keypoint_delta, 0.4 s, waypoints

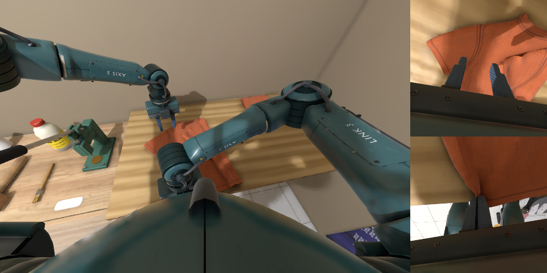R -64 450 144, -1 100 -1, 94 1 34, 2. L -157 401 409, -3 100 0, 93 3 38, 42. Base. Head 0 49. Camera 1270, 0 75 66, 100 0 0

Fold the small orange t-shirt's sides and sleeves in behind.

R500500500504500501496500498 L454498485498498498509500503 B500500500
